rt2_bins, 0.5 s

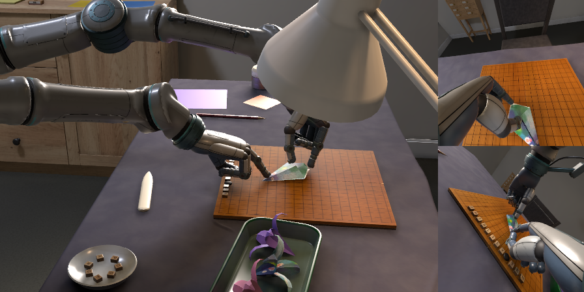R 635 247 749, 22 4 -97, 80 56 21, 0, tips 33 78 94, 29 111 116, 5 29 74, -8 26 69, -19 29 64. L 730 352 779, -3 -49 -87, -73 -58 36, 12, tips 15 -26 122, 15 -69 123, 6 -37 86, -9 -32 79, -18 -32 70. Camera 964 -618 1255, -35 84 -42, 92 39 0

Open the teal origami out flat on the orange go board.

0 128 128 128 128 128 128 255 128 128 128 128 128 128 128 128 128 128 128 128 128 128 128 124 125 128 128 128 128 221 128 128 128 128 128 128 128 128 128 128 128 128 128 128 128
